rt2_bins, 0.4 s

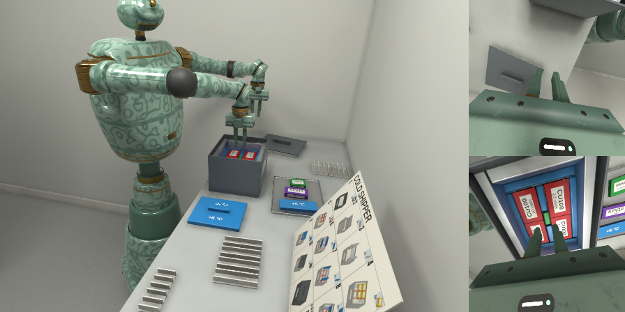R 433 72 1044, 2 0 -100, 98 21 2, 22. L 401 328 1091, -1 0 -100, -98 -19 1, 21. Base. Camera 848 -916 1498, -37 82 -44, 91 41 2

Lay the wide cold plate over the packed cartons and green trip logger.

0 132 99 156 127 130 174 196 128 128 128 128 128 128 207 128 128 128
